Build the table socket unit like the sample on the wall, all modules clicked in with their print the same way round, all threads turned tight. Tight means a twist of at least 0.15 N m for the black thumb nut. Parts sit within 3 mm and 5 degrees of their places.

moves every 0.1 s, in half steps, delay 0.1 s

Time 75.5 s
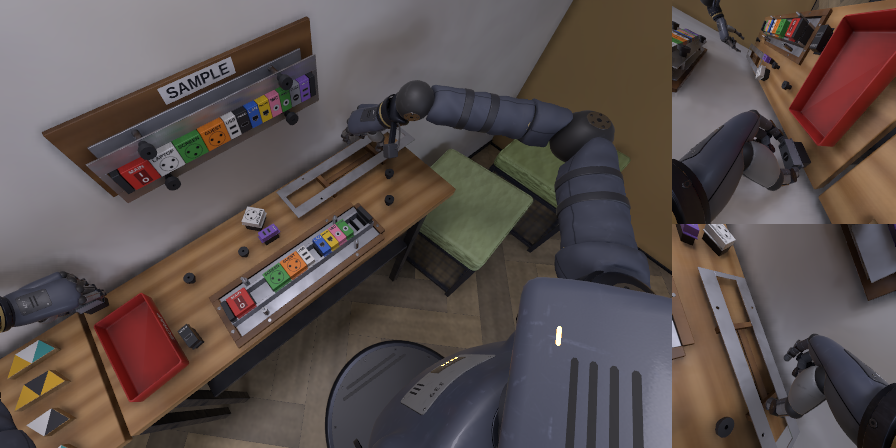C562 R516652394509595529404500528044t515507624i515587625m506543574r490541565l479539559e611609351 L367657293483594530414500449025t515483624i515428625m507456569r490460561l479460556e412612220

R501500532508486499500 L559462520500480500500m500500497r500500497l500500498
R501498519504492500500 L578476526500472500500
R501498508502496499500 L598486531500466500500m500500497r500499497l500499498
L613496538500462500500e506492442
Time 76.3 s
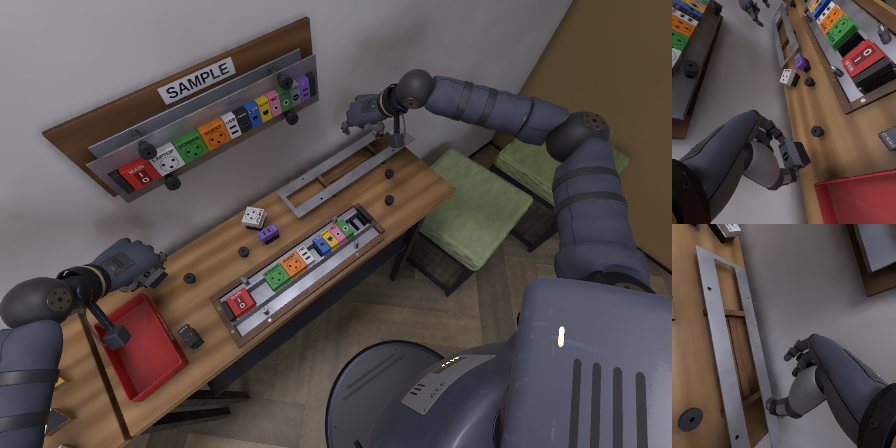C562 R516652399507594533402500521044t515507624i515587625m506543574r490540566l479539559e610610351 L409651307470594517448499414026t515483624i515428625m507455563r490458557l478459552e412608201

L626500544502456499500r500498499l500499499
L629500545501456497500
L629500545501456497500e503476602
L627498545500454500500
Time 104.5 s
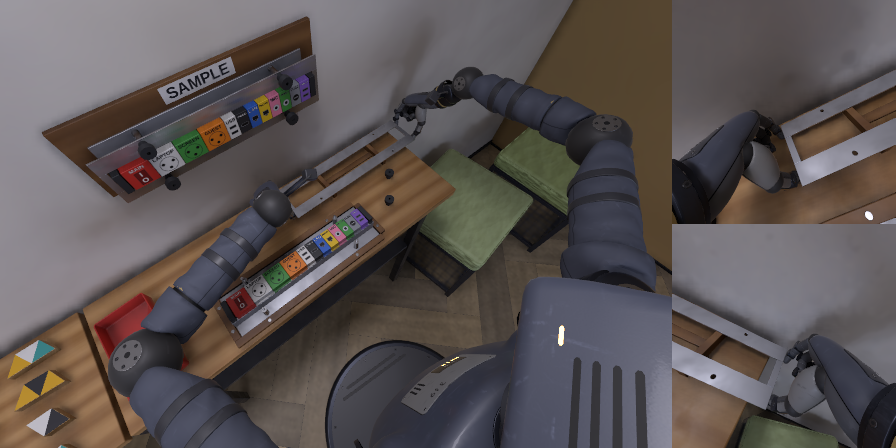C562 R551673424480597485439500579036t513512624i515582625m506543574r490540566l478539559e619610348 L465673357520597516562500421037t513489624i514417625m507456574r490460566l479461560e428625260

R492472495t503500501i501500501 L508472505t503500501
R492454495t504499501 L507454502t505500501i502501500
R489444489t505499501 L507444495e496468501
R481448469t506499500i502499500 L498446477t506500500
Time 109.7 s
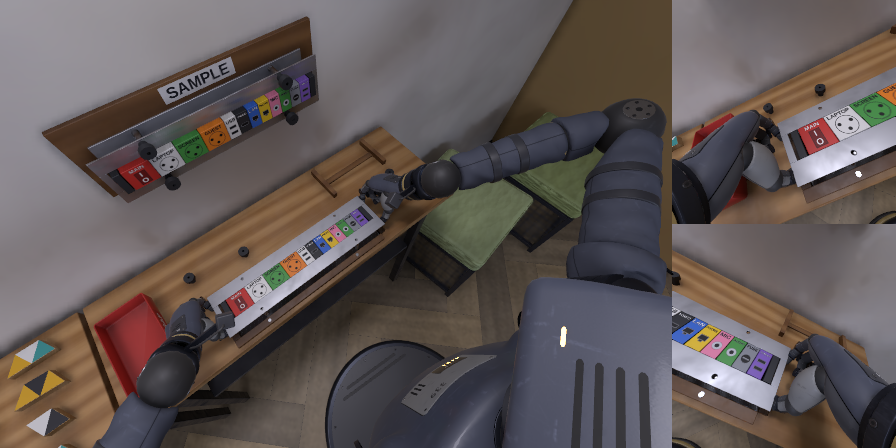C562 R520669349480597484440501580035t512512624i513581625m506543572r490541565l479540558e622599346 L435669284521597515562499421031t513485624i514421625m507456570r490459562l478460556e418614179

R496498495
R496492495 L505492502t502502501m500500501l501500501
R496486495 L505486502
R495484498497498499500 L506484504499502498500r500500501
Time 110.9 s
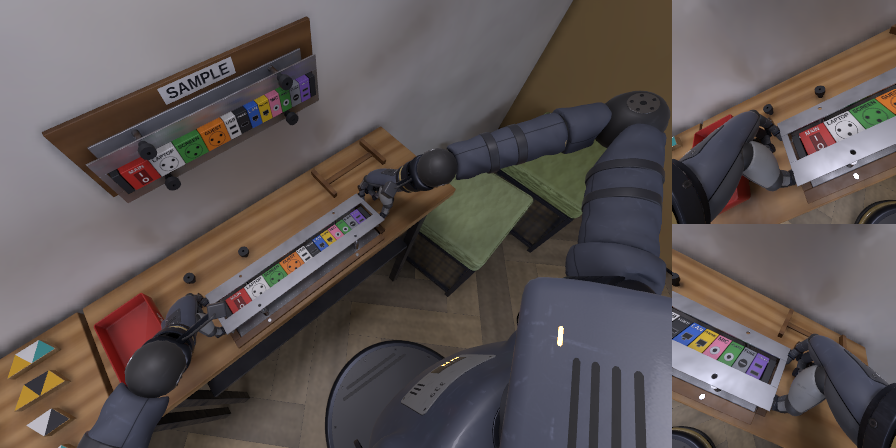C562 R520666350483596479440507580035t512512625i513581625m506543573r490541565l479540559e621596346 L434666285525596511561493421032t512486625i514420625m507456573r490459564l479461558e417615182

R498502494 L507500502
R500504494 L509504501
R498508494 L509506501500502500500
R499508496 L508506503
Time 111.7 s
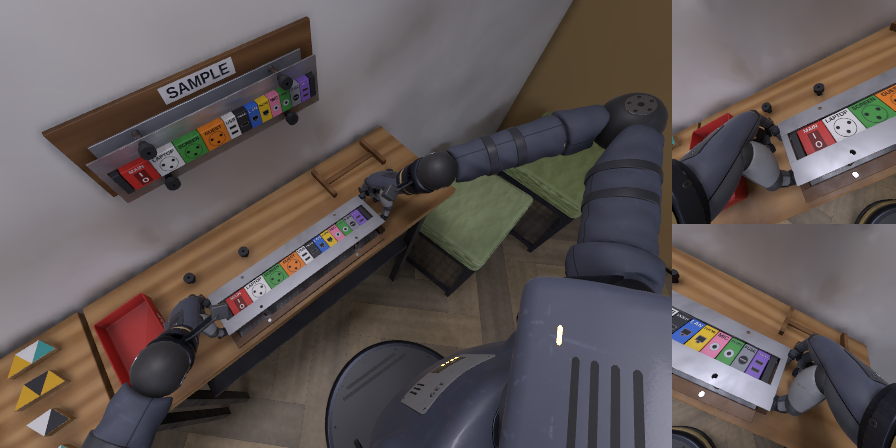C562 R520668349483596479440507580035t512512625i513581625m506543573r490541565l479540559e621597346 L435667284525596510561493421033t512486625i514420625m507456573r490459564l479461558e417615181

R501498491 L510498498
R501500491 L510498498
R499500492506500504500 L510500498507502506500
R500502494512500508500 L508502499512502510500
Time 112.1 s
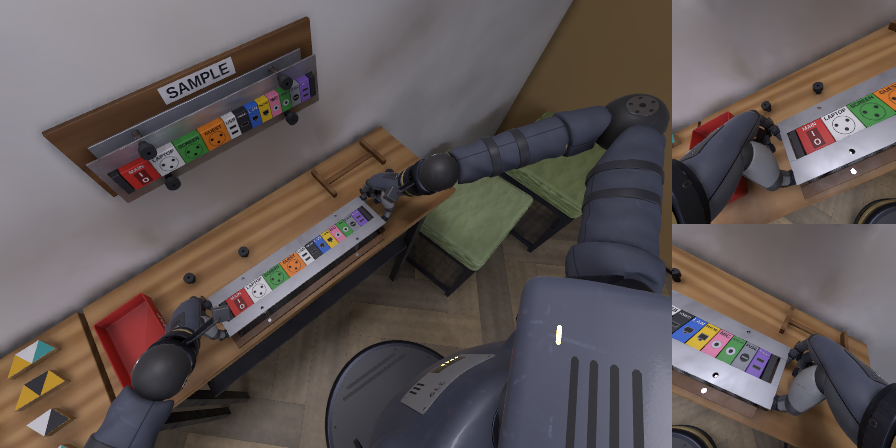C562 R521668349483596480440506580035t512513625i513583625m506543573r490541565l479540559e622597346 L436668284524596511561493421033t512486625i513419625m507456573r490459564l479461558e418615180

R498504494509498507500 L507504502
R497506497 L506506504
R493510498 L504510505
R495510498 L504510505
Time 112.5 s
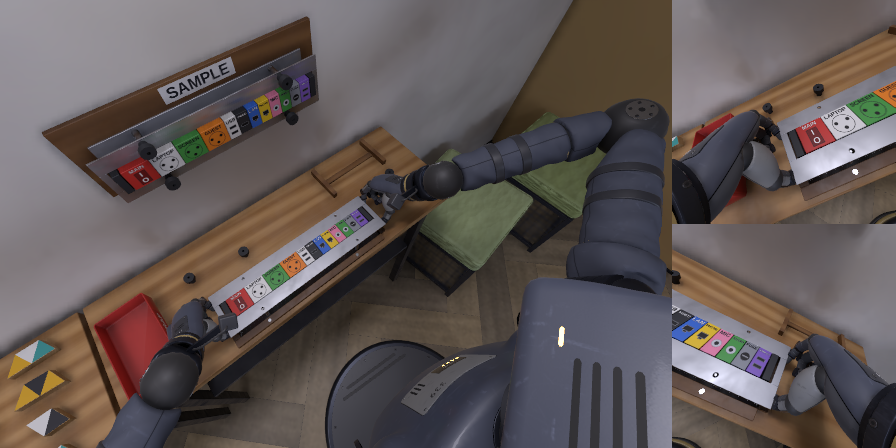C562 R521669349479597484440500580035t512513625i513582625m506543573r490541565l479540559e623599346 L435669284520597515562500421033t512486625i514419625m507456573r490459564l479461558e418615179

R497506497
hold
R497498499 L504500500
R500498500 L502500499
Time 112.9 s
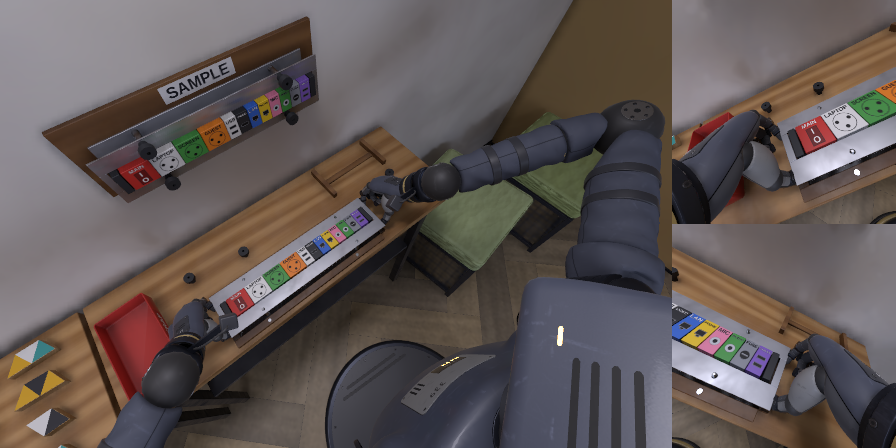C562 R521670349480597484440500580035t512512625i513582625m506543573r490541565l479540559e623600346 L435670284521597515561499421034t512486625i514419625m507456573r490459564l479461558e418615179

R503498501500498500500 L499498498
R503498501 L499498498
R503498503 L497498497
R503498503 L497500497
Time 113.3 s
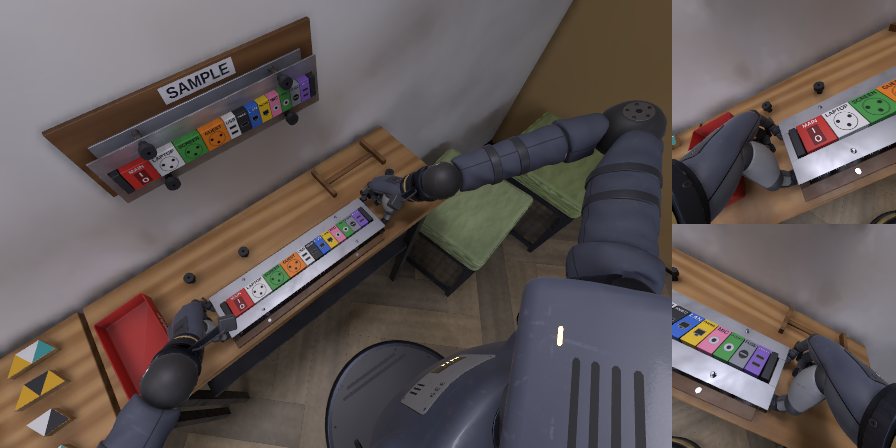C562 R521670350480597484439500579035t514512625i514581625m506543573r490541565l479540559e624600345 L435670284521597515561500421034t514487625i515419625m507456573r490459564l479461558e418615178

R506498504 L496500495
R506500504 L496500495
Rt500499499i500501500m500500501r500499501l500499501 L497500497t501502499i500498500m500500502r500500502l500500502
hold
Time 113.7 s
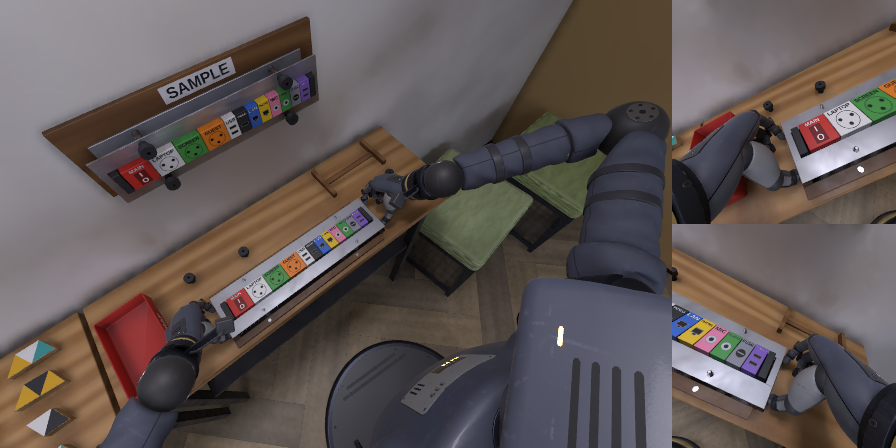C562 R522670350480597484439500579035t514512625i515581625m506543573r490541565l479540559e625600345 L434670283521597515561500421034t514487625i515419625m507456573r490459564l479461558e419614177

Rt500499500r500500501 Lt500501500r500501501
hold
R503500501t501498500i500503500 L499500498t500503500i500498500
R508498505 L493498494
R512496508 L488496492
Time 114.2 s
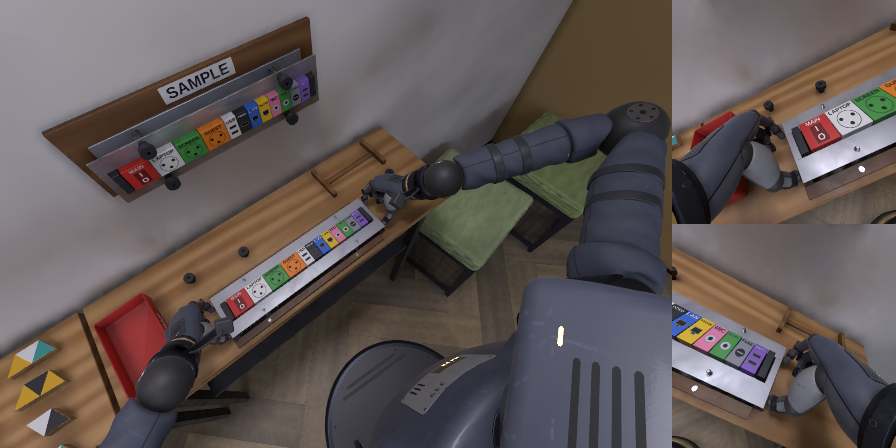C562 R522670351480597484439500579038t515510624i515583625m506543574r490540566l479539560e625600345 L434670283521597515561500421038t515490624i515417625m507456575r490460566l479461560e419614177

R512494510t500499500e512492493 L488494490t500501500
R512490508 L488490492
R507478506 L493480494
R503466501 L497468499
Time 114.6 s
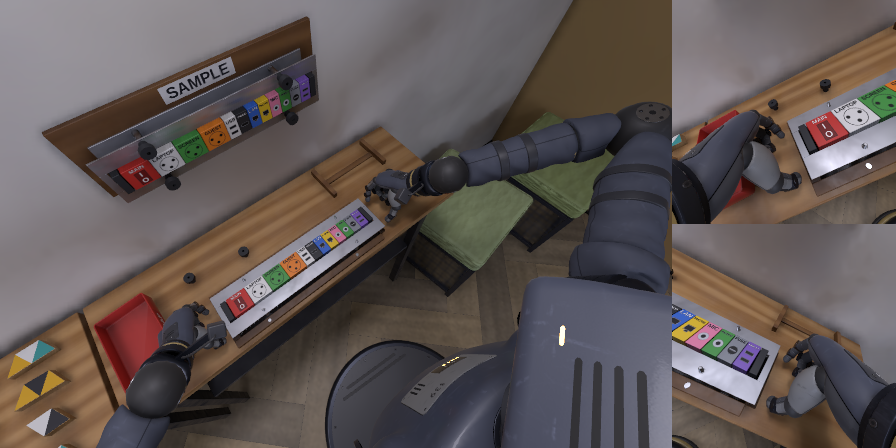C562 R525668352480597484439500579040t515509624i515584625m506543574r490540566l479539560e628599343 L431668281521597515561499421040t515491624i515416625m507456575r490460566l479461560e420613174

R503446503501492497500 L502450506500502500500
R507436506504480494500 L505440518499506503500
R512456515510460492500 L513454555495518508500
R519484521515440488500e510496492 L523478594490532512500e455508618
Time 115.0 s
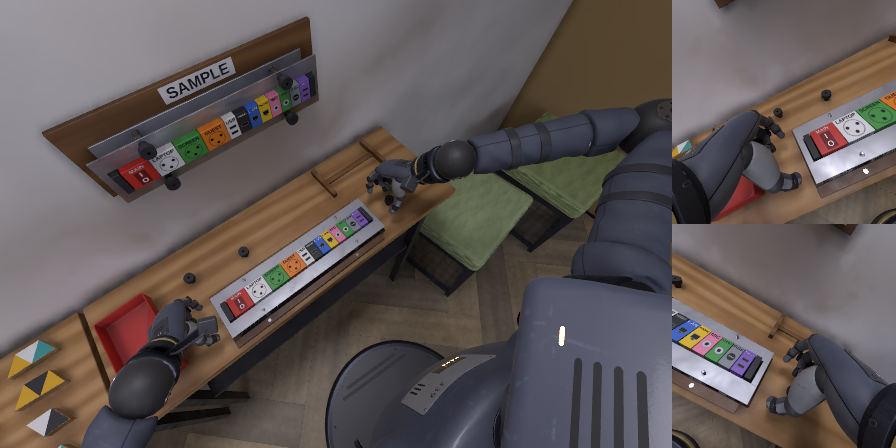C562 R526657353484597485432500573040t515509624i515584625m506543574r490540566l479539560e631595341 L432658283520597514558500419040t515492624i515416625m507456575r490460566l479461560e418613180

R521502526518428486500e510498494 L530496621489540517500e457506645
R523508526522428490500e507502495 L529502626492540518500e471504648
R522514517521438494500 L531504619495540519500
R518522512518450495500 L529504609496536519500
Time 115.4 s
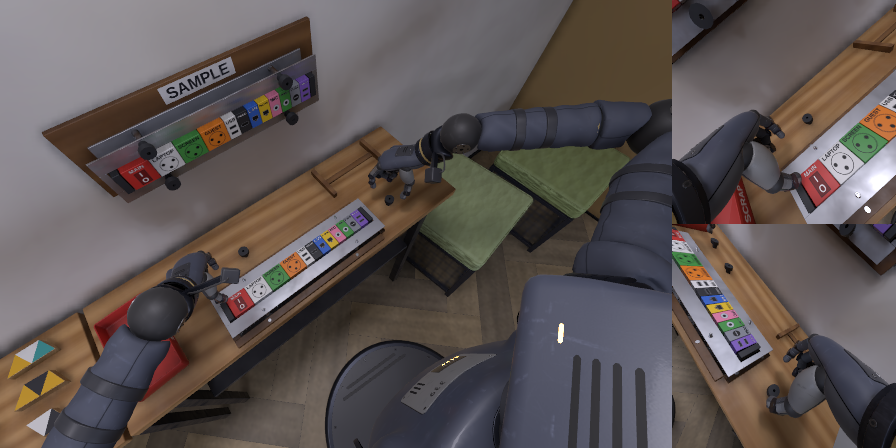C562 R531658359498600494405500532040t515509624i515584625m506543574r490540566l479539560e633596340 L437657308511599503533499406040t515491624i515416625m507456575r490460566l479461560e411614211

R509530507509470496500 L523514588498530516500
R504532505504486499500 L516526564500522511500
R502520499 L507532536500512506500
L502528512
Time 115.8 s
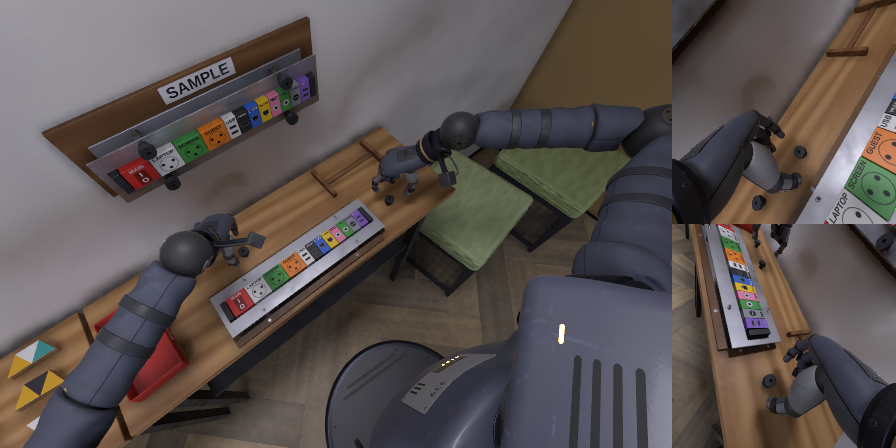C562 R533664361500600500401500513040t515509624i515584625m506543574r490540566l479539560e633598340 L442661325501600499514499401040t515491624i515416625m507456575r490460566l479461560e413616227

L500516500
hold
hold
hold
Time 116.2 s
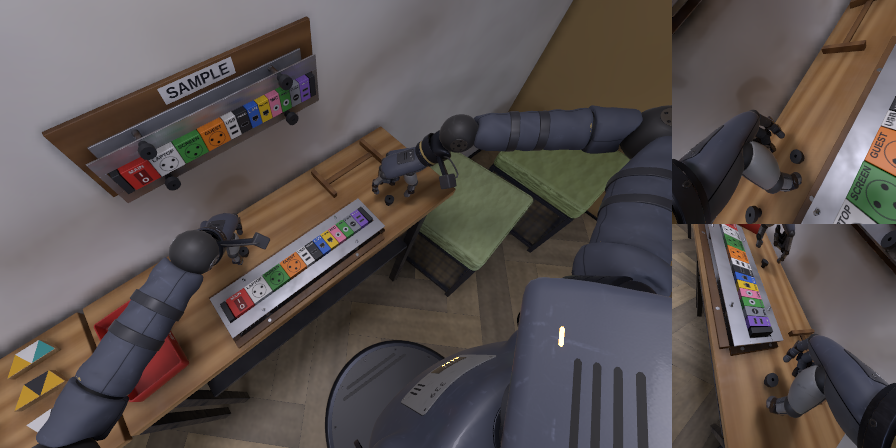C562 R533664360500600500401500513040t515509624i515584625m506543574r490540566l479539560e633598340 L442664325500600500513500401040t515491624i515416625m507456575r490460566l479461560e413617227

R500502500t500506500i500494500 L500502500t500495500i500506500
L500504500
R500504500i500495500 L500506500t500495500i500506500
R500506500t500503500i500495500 L500506500t500496500i500505500
R500506500t500503500i500495500 Lt500497500i500505500
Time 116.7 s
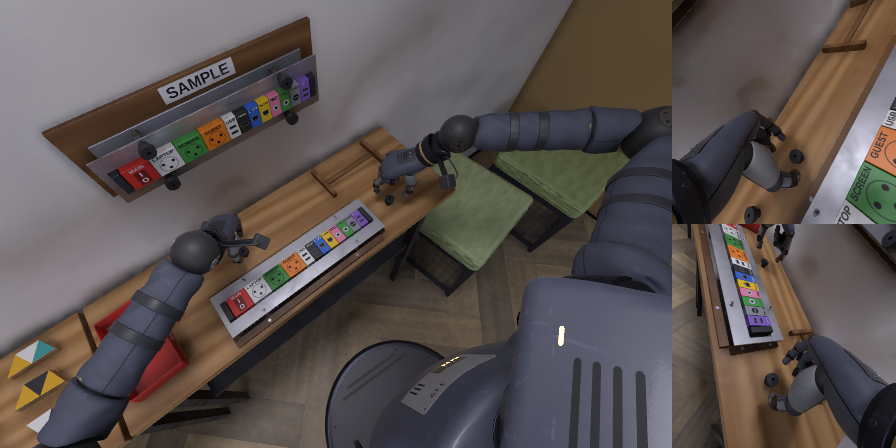C562 R533665360500600500401500513031t515514624i515578625m506543574r490540566l479539560e633599340 L442665325500600500513500401032t515486624i515422625m507456575r490460566l479461560e413618227

R500504500t500504500i500495500 L499504498t500496500i500504500
R500506500t500504500i500495500 L499508498t500496500i500504500
R500510500t500504500i500495500 L499512498t500496500i500504500
R501520502t500504500i500496500 L500518500t500496500i500504500
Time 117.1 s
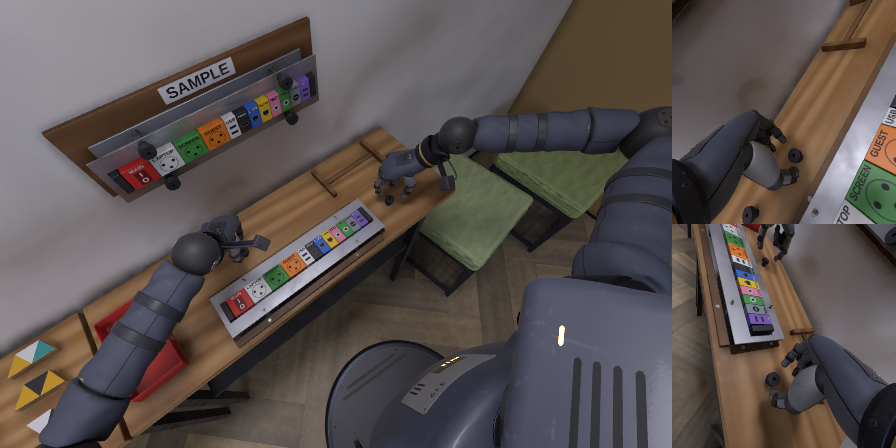C562 R533666360500600500401500513024t515518624i515572625m506543574r490540566l479539560e632599341 L441666325500600500513500401025t515482624i515428625m507456575r490460566l479461560e413619226

R501526502t500504500i500496500 L500524500t500496500i500504500
R500524500t500504500i500496500 L500524500t500496500i500504500
R500516500t500504500i500495500 L500518500t500496500i500504500
R502508499t500504500i500495500 L500508500t500496500i500504500
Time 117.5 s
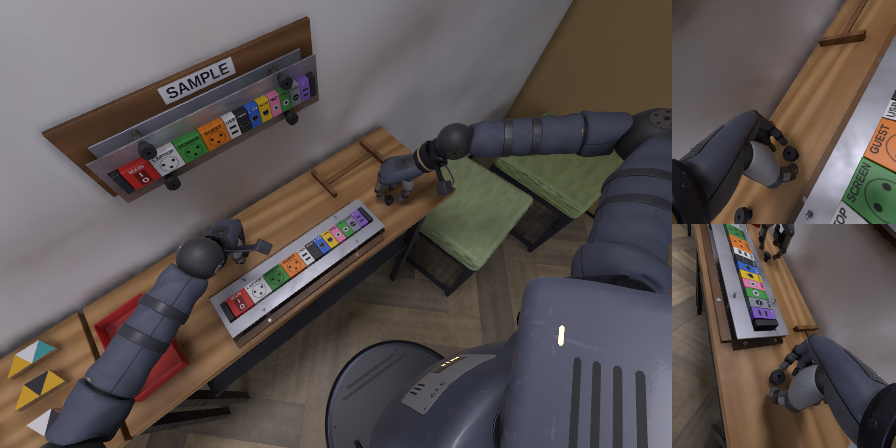C562 R533671361500600500401500513017t515523624i515567625m507543574r490540566l479539560e632601341 L441671325500600499513499401018t515477624i515432625m507456575r490460566l479461560e413621226

Rt500504500i500495500 Lt500496500i500504500
Rt500504500i500495500 Lt500496500i500504500
R500498500t500504500i501495500 L500498500t500496500i500504500
R500486500t500503499i501497499 L499484498t500499500i500501500e499488496
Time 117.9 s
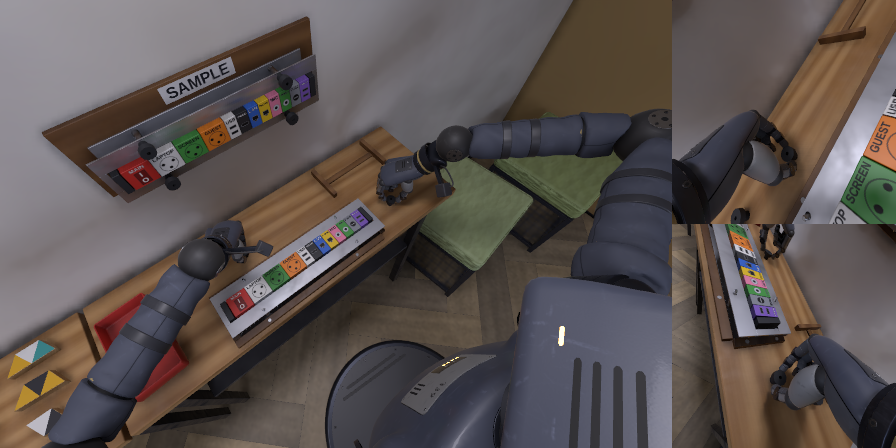C562 R534671361500600500401500513011t515527624i515563626m507543574r490540566l479539560e632601341 L441671325500600500513500401012t515473624i515436625m507456575r490460566l479461560e413621226

R500468500t500508498i501492497m500500498r500500498l500501498 L500464500t501495499i501505499m500500499r500500499l500500499e497478499
R499446498t501513497i502488496m500500497r500500497l501500497e505480492 L502438499t501490497i502510497m500500497r500500497l500500497e499470498
R497430497500498500500m500500497r500500497l501501497 L503424492500504500500t501487497i502512496
R483428494500480500500t502513496i502488496m500500497r500500497l501501497 L508428460500522500500t501488497m500500497r500500497l501500497
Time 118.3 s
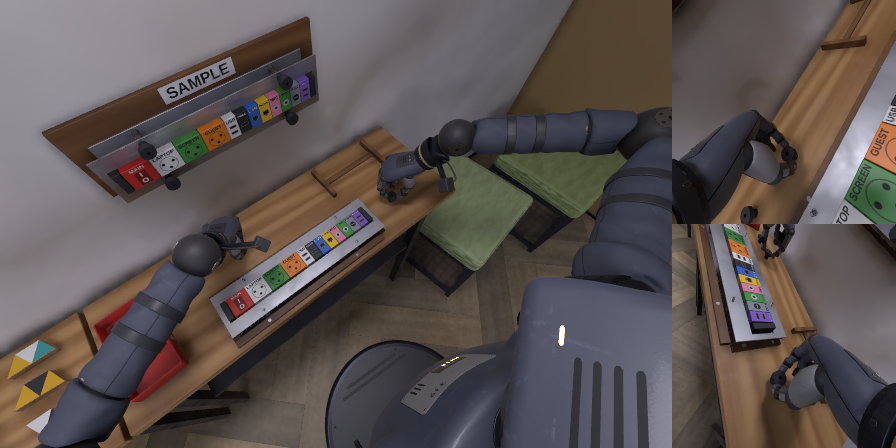C562 R533663361500600500401500513009t515528624i516561625m507543572r490540564l479539557e633597340 L442662325500600500513500401010t515472624i516438625m507456573r490460564l479461558e413615226

R466440485500460500500t502513497m500500497r500500497 L514452424500540500500t501487497i502513496m500500497r500500497l501499498
R446464478500440500500m500500497r500500497l500500498 L516480413500546500500m500500497l501499498
R436488473500426500500m500500497r500500497l500500498 L515504421500542500500i501512496m500500497r500500497l500500498
R432502473500420500500e404508541 L511524451499526498500
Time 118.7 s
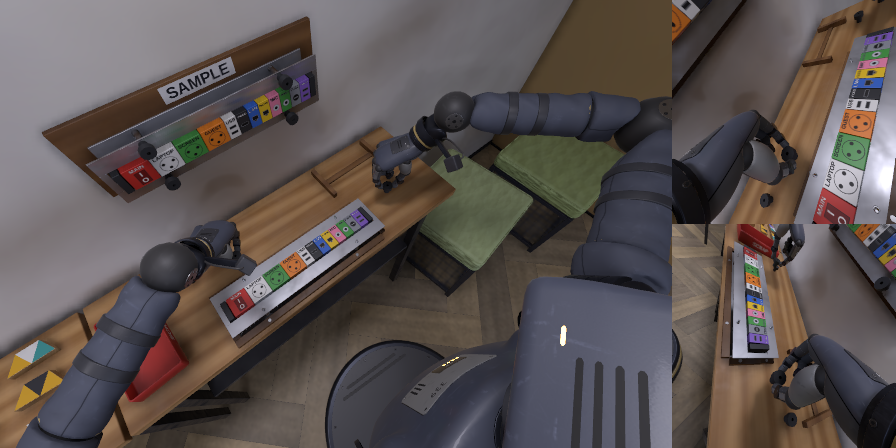C562 R525653357500600500402500480009t515528624i516561625m507544568r490540560l479540554e622596346 L444653310499600500486500401009t515472624i516438625m507456569r491460561l479460555e411614210

R432502473500420500500m500500497r500501497l500501498e394510537 L505530481499512498500m500500497r500500497l500500498
R432500473500422500500e385508529 L500522496
R434502472500422500500e384514521 Lm500500497r499499498l500499498
R435500471501424502500m500501498r499501499l500501499e378512513 L500500500
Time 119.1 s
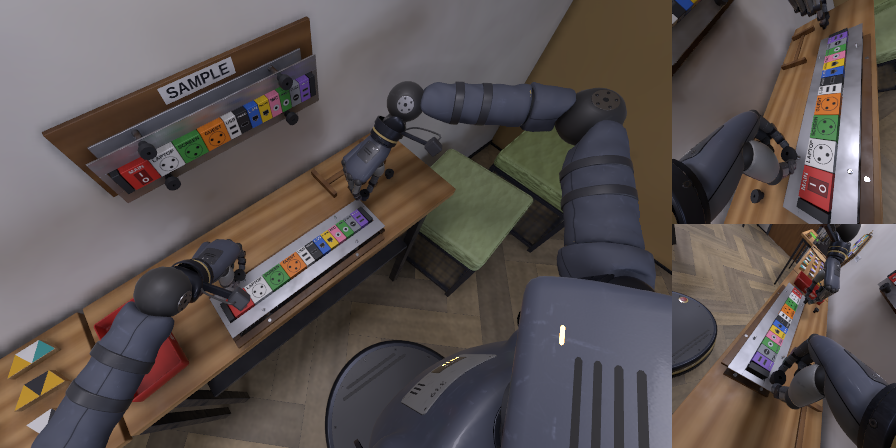C562 R511653351500600500429500430009t515528624i516561625m507544565r490541557l479541552e598598352 L445658306500600500478500403009t515472624i515438625m507456566r491460558l479460553e411615207

R441502474500428500500e383512502 Lm500500497r500499499l500499499
R449508479500440500500e395512495
R462514485500454500500r500501499 Lt502487496m500499499r500498499l500499499
R479522491500474500500
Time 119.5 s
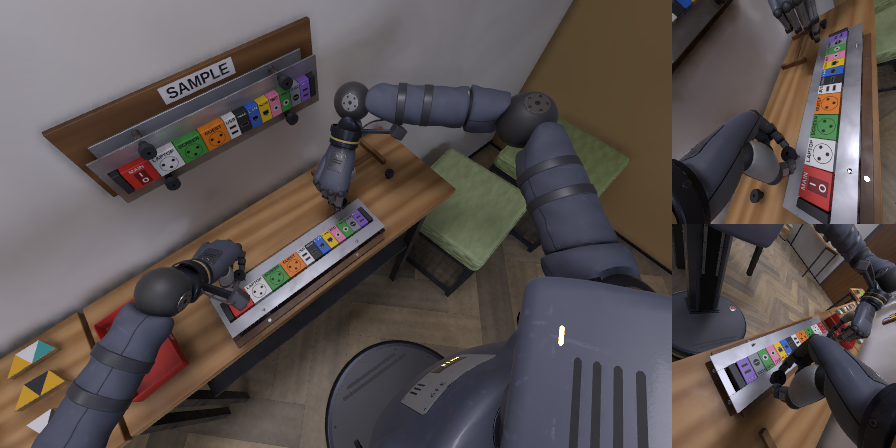C562 R499654346500600500470500405010t515528624i516561625m507545563r490542557l478542551e576601352 L445658306500600500478500403010t515472624i515438625m507456563r490459557l478459552e411615208

R494526496
R500518500
R501506502501500502500
hold
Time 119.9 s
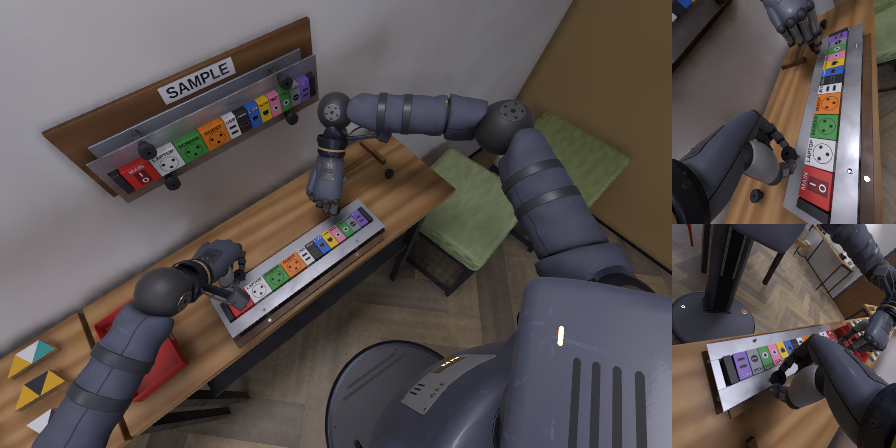C562 R497658345500600500478500403010t515528624i516561625m507545563r490542556l478542551e574603352 L445658306500600500478500403010t515471624i515438625m507455563r490458556l478458551e411615208

hold
R500504496 L500504500
R500508494 L500508500502500499500
R500512496 L499512498
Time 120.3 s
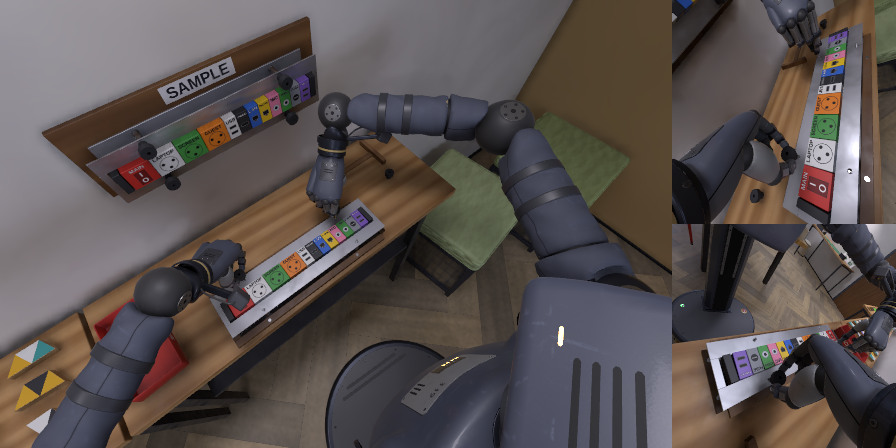C562 R497659345500600500478500402010t515528624i516561625m507545563r490542556l478542551e574604352 L445659306500600500478500403010t515471624i515438625m507455563r490458556l478458551e411616207

R499512498 L499514498
R500512500t503513496 L500512500
R500512500501504502500 L501510502500504500500
R500508500501520502500 L502506499500520500500
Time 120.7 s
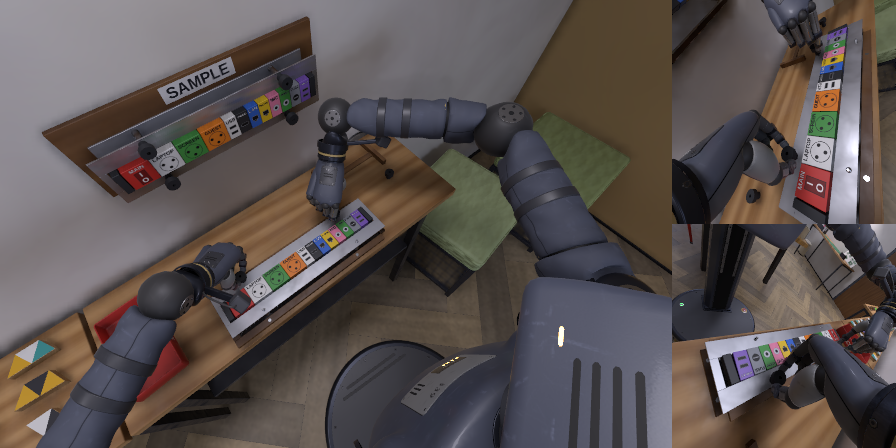C562 R497661344499600500478500403010t516528624i516561625m507545563r490542556l478542551e574605352 L445661306500600501477501403010t515471624i515438625m507455563r490458556l478458551e412617207

R500504500502542499500e536490505 L502504499500542500500
R499504503502564499500 L500504500500564500500
R499504503500580500500e568478504 L500504500499580498500e500506532
R500504504498590501500 L502504499500590500500
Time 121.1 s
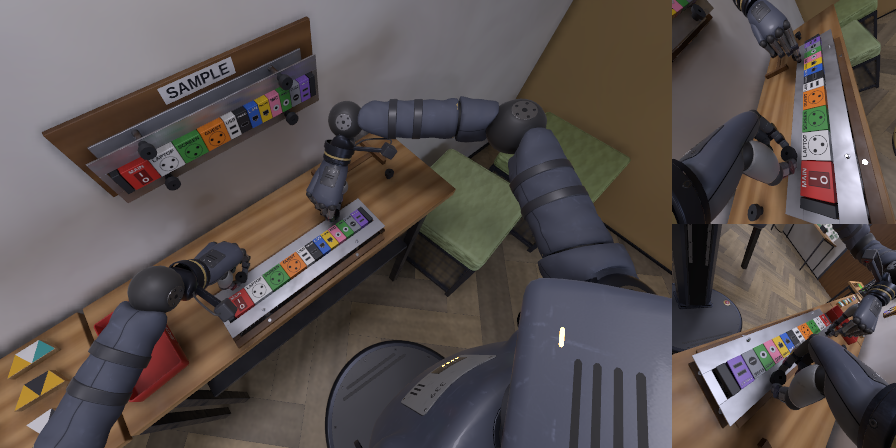C562 R496662345500600502445501416010t516528624i516561625m507545563r490542556l478542551e585602353 L445662306501600501445501416010t516471624i515438625m507455563r490458556l478458551e411618211

R500504504500598500500e562450493 L502504499500598500500
R500504504500592500500 L501504497498592501500
R500502504501580502500e521424481 L499502498497582499500
R500502504501572502500 L500504500497574499500
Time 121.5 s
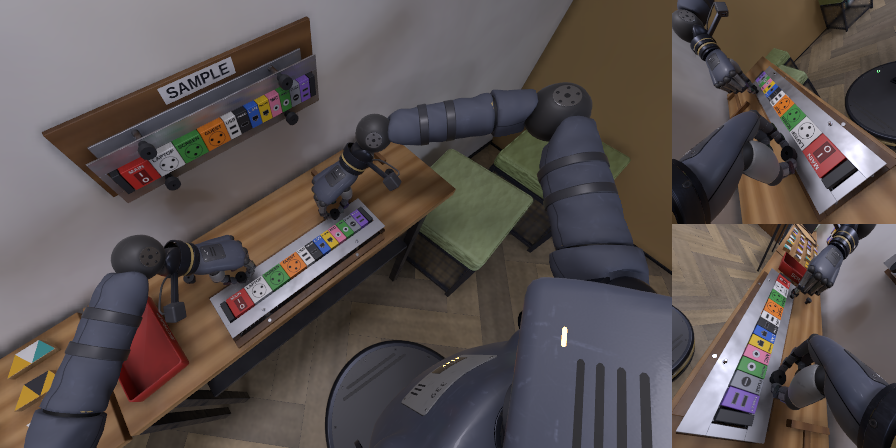C562 R496662345501600501406501467010t516528624i516561625m507545563r490542556l478542551e594590351 L446662306501600501406501467010t515471624i515438625m507455563r490458556l478458551e413620225

R500502504501566502500e485418472 L499504498500564500500
R500502504500556500500e482440477 L499502498500554500500
R499498503500536500500 L500498500498536501500
R499494503e501494497 L500494500
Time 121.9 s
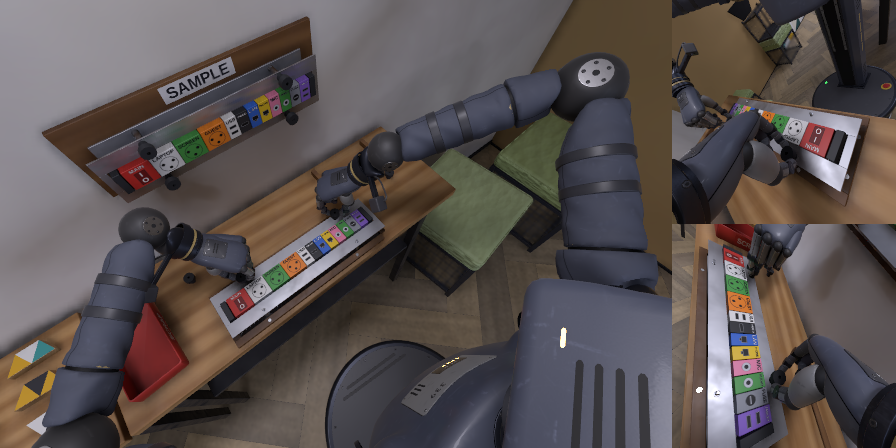C562 R496662346500600501401500510010t517528624i516561625m507545563r490542556l478542551e591577346 L446662305502600500401502510010t515471624i515438625m507455563r490458556l478458551e415621235

R499492503 L500492500
hold
hold
hold
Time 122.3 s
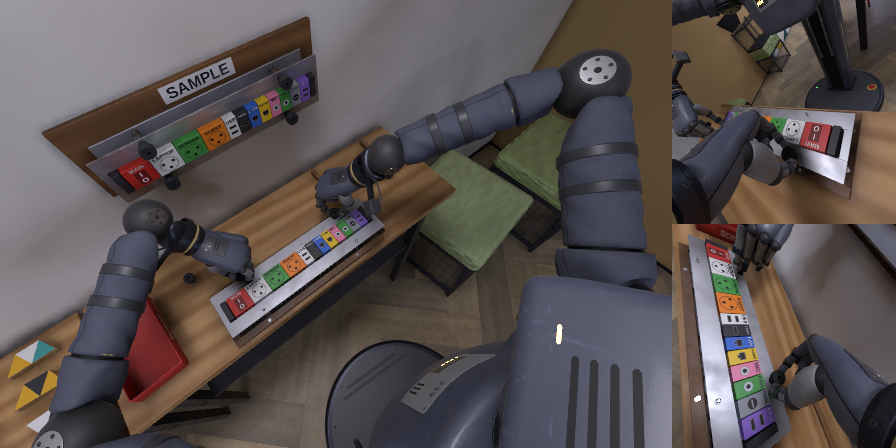C562 R496661346501600501401500513010t517527624i516561625m507545563r490542556l478542551e592578346 L446661306501600499401501513010t516471624i515438625m507455563r490458556l478458551e415620236

R504498499498500501500t500508498i500493498 L499498498501500502500t500493499i501508498
R507498497498498501500t500501500i500499500e516518507 L497500499501498502500t500499500i500501500
R507498497498486501500t500499500i500501500e525536514 L497500499501486502500t500501500i500499500
R506500498500470500500t501497500i501501499e522548517 L499498498501470502500t500503500i500498500
R502500499500452500500t500495500i500501499e519574523 L499500498501452502500t500504500i500498500
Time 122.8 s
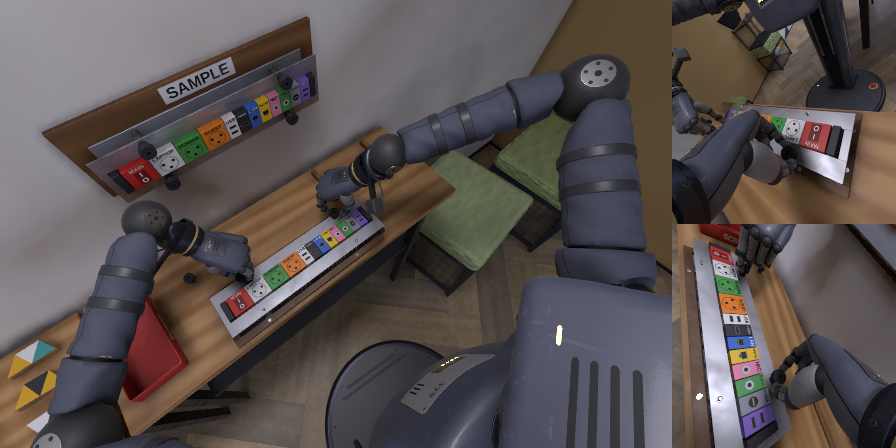C562 R497661346500600500400500506012t517527624i515565626m507545563r490542556l478542551e596584349 L445661306500600500400500506012t515472624i515435626m507455563r490458556l478458551e414620233

R501500497500438500500t500493500i501505499m500500502r500499501l500499501 L499500498500440500500t500507500i500494500m500500502r500501502l500501501
R502500499500432500500t499492500i500511500m500499506r500497503l500500503 L500500500500432500500t500508500i500490499m500501505r500503503e488492436
R502500499500430500500t499495500i500511500m500498507r500498506l501498505 L500500500502432499500m499502507r500501506l501502505
R505500502500440500500i499506500m500499507l500499503 L496500495502442499500i500495500m499501507r500501504l501501504
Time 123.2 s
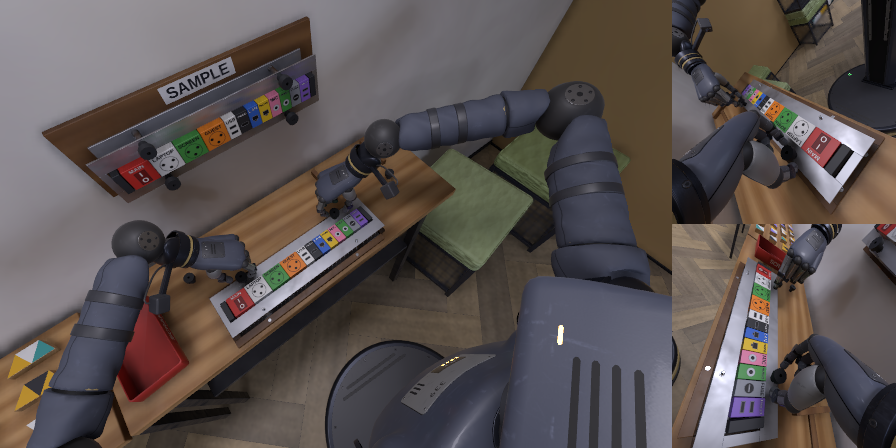C562 R497661346500600500407500463024t516519624i516573625m507544567r490540558l478541553e595599352 L445661306499600500407499462023t515480624i515427625m507456567r490460558l478459552e412619221

R508500505500456500500t499499500i499500500m499500505r500500503l501498503 L492500490499458498500m500500506r500500503
R507498506500476500500r500500502l501499503 L493498494500476500500r500500502l501501503
R503500503r500500502l501499503 Lm500500502r500500502
R501500502500498500500m500500501r500500502 Lr500500502l500501502
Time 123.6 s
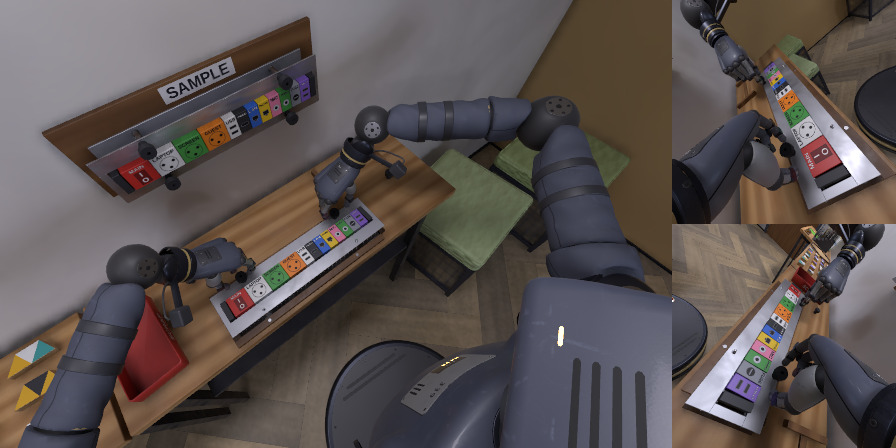C562 R499661346500600500420500439027t515518624i515576625m506543573r490540563l479539558e593603353 L444661304500600500421500439026t515482624i515424625m507456574r490460563l479461557e412618215

R500500500r500500502l500500501 Lr500500502l500500502
R501500502l500500501 L499500498r500500502
R504504516 L497500486
R508510531 L493502471
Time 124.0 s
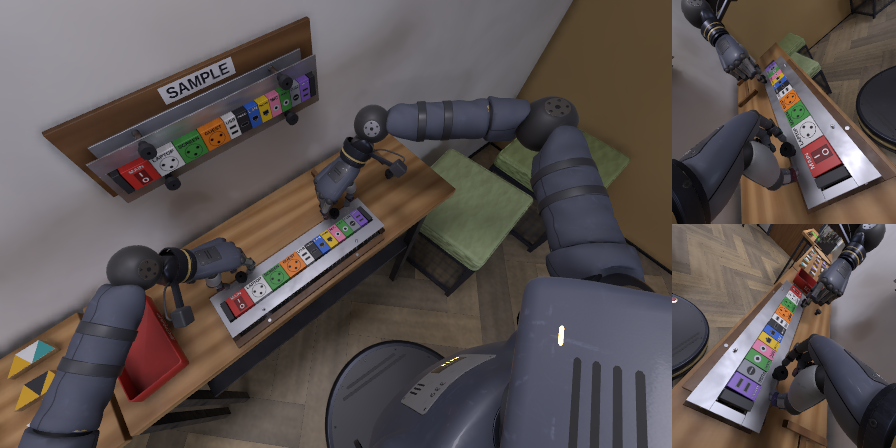C562 R499661347500600500421500439027t515518624i515576625m506543574r490540565l479539559e593604353 L444661304500600500420500439026t515482624i515424625m506457574r490460565l479461559e412618214

R511510534r500500501 L490502468
R516506530 L485502472i500503500
R523504521i501493500 L479502480i501506499
R528502511e523494498 L473502487i500508499
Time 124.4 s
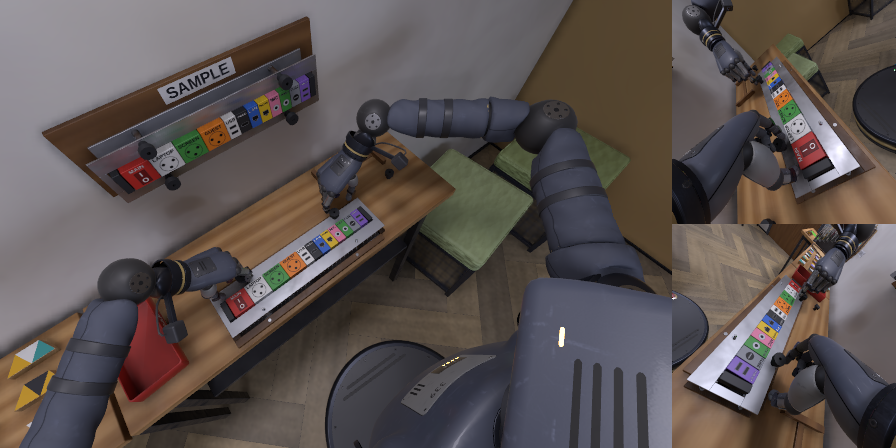C562 R501662353500600500420500439029t515518624i514581625m506543574r490540566l479539560e595606353 L442661298500600500420500440029t515482624i515418626m506457574r490460566l479461559e412618208

R530498499i502492500 L470502499i500509499
R527496487i502494500 L472502511
R520496479 L478504521i499503500e499496520
R510496477i500501500 L489504526i499498500
